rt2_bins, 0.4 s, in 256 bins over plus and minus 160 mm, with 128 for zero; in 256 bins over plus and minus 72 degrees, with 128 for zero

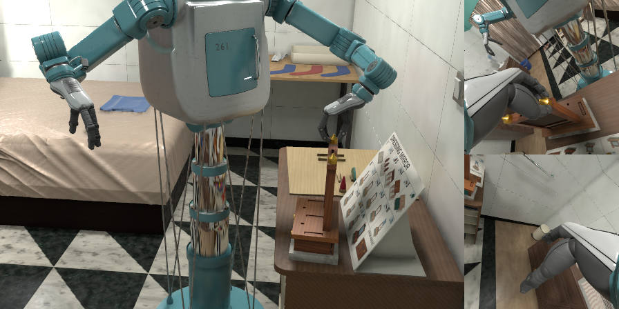R 189 -540 396, -1 1 -100, 100 -1 -1, 96, tips 15 -12 123, 21 106 124, 4 106 125. L 428 117 306, -2 -3 -100, 57 82 -4, 17, tips 15 -31 124, 24 -62 126, 6 -64 125. Base. Camera 1310 -1065 832, -69 62 -38, 66 75 1

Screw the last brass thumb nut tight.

0 128 128 128 128 128 128 0 128 128 128 128 128 128 128 128 128 128 128 129 128 128 63 248 128 128 128 128 128 128 128 128 128 128 128 128
